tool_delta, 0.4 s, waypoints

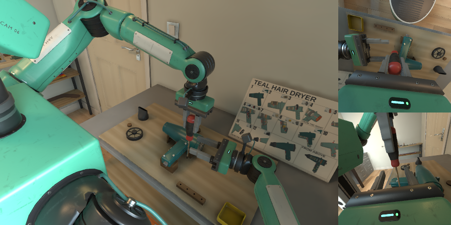R 103 475 472, -87 0 49, 49 1 87, 56. L 79 407 491, -2 100 0, -79 -1 62, 29. Base. Camera 651, 1 58 81, 100 -2 0

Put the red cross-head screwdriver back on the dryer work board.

R500500500500500500500 L500472520500500496471 B500500500
